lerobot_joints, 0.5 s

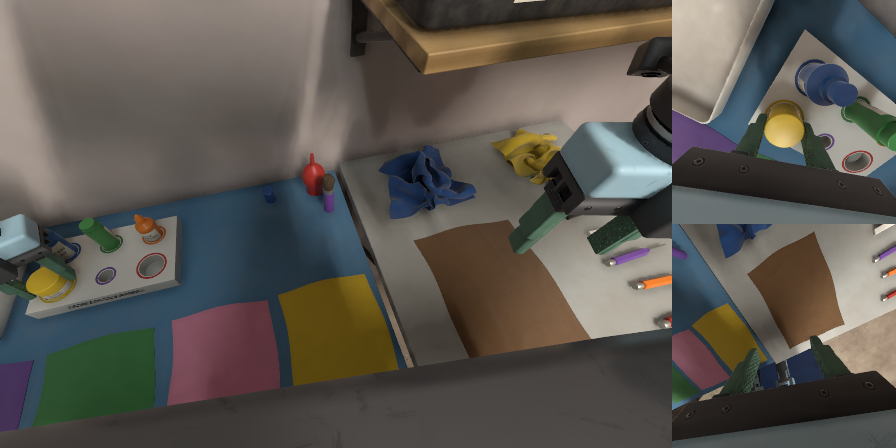R joints 131 64 -73 142 114 -102 89, 314 -250 232, 2 0 -100, -15 -99 0, 70. L joints 105 75 -86 107 -97 82 -120, 451 429 30, -1 1 -100, 46 -89 -1, 47. Torso joints 369. Base. Head -8 56. Camera 198 -10 478, 55 -8 -83, -14 -99 0
{"right_j1.pos": 131.1, "right_j2.pos": 64.3, "right_j3.pos": -73.0, "right_j4.pos": 141.6, "right_j5.pos": 114.0, "right_j6.pos": -102.3, "right_j7.pos": 89.1, "right_grip.pos": 64, "left_j1.pos": 104.7, "left_j2.pos": 75.0, "left_j3.pos": -86.4, "left_j4.pos": 107.4, "left_j5.pos": -97.2, "left_j6.pos": 81.6, "left_j7.pos": -119.7, "left_grip.pos": 43, "t1.pos": 368.7, "forward.pos": 0.0, "left.pos": 0.0, "turn_left.pos": 0.0, "pan.pos": -8.0, "tilt.pos": 55.9}

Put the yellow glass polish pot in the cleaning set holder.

{"right_j1.pos": 131.1, "right_j2.pos": 64.2, "right_j3.pos": -73.0, "right_j4.pos": 141.6, "right_j5.pos": 114.0, "right_j6.pos": -102.3, "right_j7.pos": 89.1, "right_grip.pos": 64, "left_j1.pos": 104.4, "left_j2.pos": 75.0, "left_j3.pos": -86.4, "left_j4.pos": 107.2, "left_j5.pos": -97.4, "left_j6.pos": 81.2, "left_j7.pos": -119.9, "left_grip.pos": 60, "t1.pos": 368.7, "forward.pos": 0.0, "left.pos": 0.1, "turn_left.pos": 0.0, "pan.pos": -8.0, "tilt.pos": 55.9}
